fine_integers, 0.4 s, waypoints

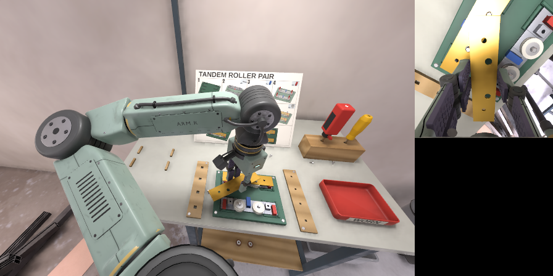R 448 -190 85, 1 0 -100, -99 -15 -2, 35. Base. Head -18 43. Camera 235 -25 487, 70 -23 -68, -31 -95 0
44781,-18997,8522,-23731,20391,-135,3550,0,0,0,-3128,7422

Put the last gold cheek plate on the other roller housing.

39268,-21192,7705,-17262,26180,-16,2561,4,-2,0,-3126,7422
